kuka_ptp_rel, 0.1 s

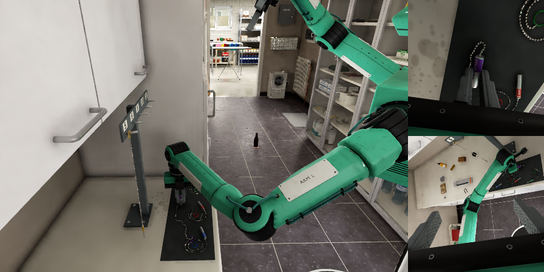R joints 120 -5 -62 55 -64 84 -143, 523 228 681, 0 68 -73, 63 -57 -53, 110. L joints 40 47 -31 76 -125 98 -28, 633 487 31, -2 0 -100, -62 -78 1, 11. Torso joints 755. Camera 20 988 671, 63 -65 -42, -72 -69 0

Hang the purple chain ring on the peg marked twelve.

L: PTP_REL {A1 -0.48, A2 1.37, A3 1.09, A4 2.55, A5 0.86, A6 0.63, A7 1.86}
L: GRIP(8.1)
